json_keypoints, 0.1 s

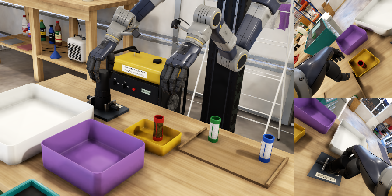R 505 -275 940, 0 1 -100, 98 -21 0, 41, tips 16 20 124, 21 76 126, 4 76 126, -13 68 122, -28 70 110. L 576 59 1008, 0 -1 -100, -97 23 0, 56, tips 15 -11 125, 21 -83 126, 3 -82 126, -13 -83 122, -27 -84 109. Base. Camera 1531 510 1429, -79 -45 -41, -51 86 5
{"right": {"points": [504.7, -275.5, 1059.5, 475.0, -268.0, 939.5, 534.9, -281.0, 939.5], "thumb": [15.6, 19.5, 124.4], "index": [21.2, 75.6, 125.7], "middle": [4.0, 76.1, 125.6], "ring": [-12.7, 68.0, 121.6], "little": [-27.6, 70.1, 109.6]}, "left": {"points": [576.5, 60.2, 1127.9, 539.2, 68.1, 1007.9, 613.6, 50.6, 1008.0], "thumb": [14.7, -11.1, 124.6], "index": [21.2, -82.7, 126.1], "middle": [3.4, -82.3, 125.5], "ring": [-12.6, -82.5, 121.5], "little": [-27.4, -84.5, 109.0]}, "base": [0.0, 0.0, 0.000]}

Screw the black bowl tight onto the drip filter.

{"right": {"points": [504.7, -275.2, 1060.6, 482.5, -270.5, 940.5, 527.6, -280.2, 940.7], "thumb": [18.6, 51.5, 114.4], "index": [20.2, 55.6, 120.7], "middle": [4.0, 64.1, 122.6], "little": [-27.6, 70.0, 109.5]}, "left": {"points": [576.4, 59.9, 1127.9, 538.9, 67.8, 1007.9, 613.5, 50.3, 1008.0], "thumb": [14.8, -11.2, 124.7], "little": [-27.4, -84.6, 109.0]}}
